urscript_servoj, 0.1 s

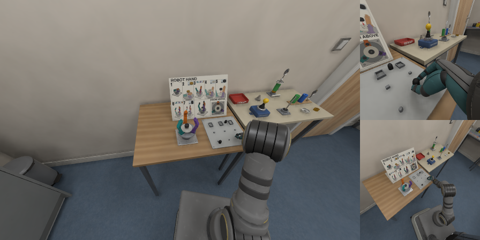R joints -4 31 -31 125 -41 -40 97, 532 -120 27, 54 49 -68, 68 -74 0, 4, tips 12 27 104, 13 50 106, 5 37 58. Torso joints 474. Base. Head 9 46. Camera 20 171 640, 69 11 -72, 15 -99 0
servoj([-0.0671, 0.5437, -0.5472, 2.1786, -0.7230, -0.7033, 1.6954])
rq_move(242)
set_thumb([0.012, 0.027, 0.104])
set_index([0.013, 0.050, 0.106])
set_middle([0.005, 0.037, 0.058])
set_torso([0.474])
set_base([0.000, 0.000, 0.0000])
set_head([0.1552, 0.7983])

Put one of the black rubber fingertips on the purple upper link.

servoj([-0.0722, 0.3760, -0.5157, 2.2118, -0.9909, -0.6635, 1.8036])
rq_move(255)
set_thumb([0.015, 0.042, 0.099])
set_index([0.016, 0.033, 0.100])
set_middle([0.005, 0.037, 0.056])
